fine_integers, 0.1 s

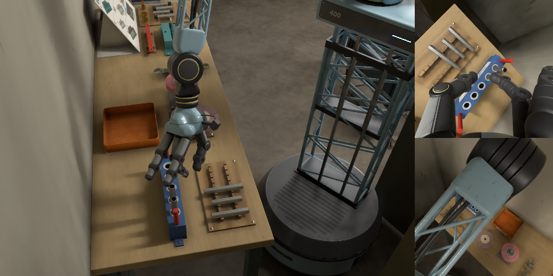R 740 -116 1028, 30 32 -90, 95 1 32, 26, tips 0 -26 176, 30 122 160, 0 23 178, -30 125 157. Camera 1247 427 1884, -51 -48 -71, -68 73 -1
74021,-11612,102843,-20928,-22348,-7019,2564,0,-2574,17561,3034,12156,15983,0,2320,17821,-3034,12467,15707

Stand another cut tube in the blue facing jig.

71511,-10183,101303,-20365,-25159,-5931,2493,0,-2524,17500,3034,12552,15599,0,2308,17826,-3034,12403,15767
